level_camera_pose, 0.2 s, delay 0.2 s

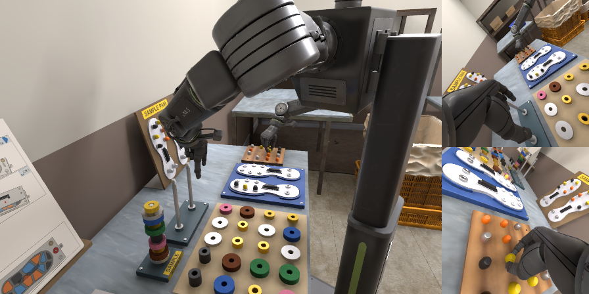R 219 543 1195, 0 100 0, -83 0 -56, 5, tips 13 27 103, 14 51 105, 6 37 58, -8 34 52, -18 33 47. L -63 334 631, 0 100 0, -14 0 -99, 38, tips 13 -5 104, 12 -73 105, 5 -36 63, -9 -33 55, -18 -33 50. Base. Camera 572, -1 40 92, 100 3 0
R555636549500600500417500444005t500500500i500500500m500500500r500500500l500500500 L484584408500600500486500401038t500500500i500500500m500500500r500500500l500500500 B500500500

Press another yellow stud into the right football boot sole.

R546624535500600500417500444000t501510497i501490496m500500497r500500497l500500498 L484584408500600500486500401037t500501500i500499500
